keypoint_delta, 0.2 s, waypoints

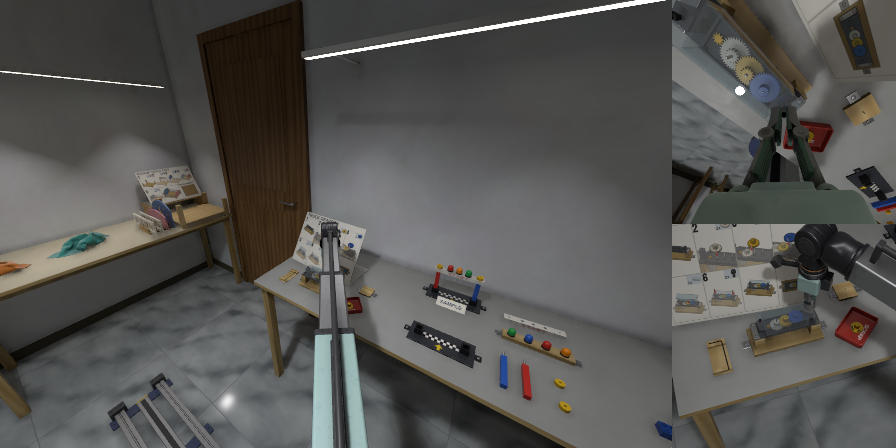R -28 662 929, 0 100 0, 96 0 29, 5. Camera 771, 0 40 92, 100 0 0

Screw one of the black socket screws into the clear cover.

R500499500506500479494500522
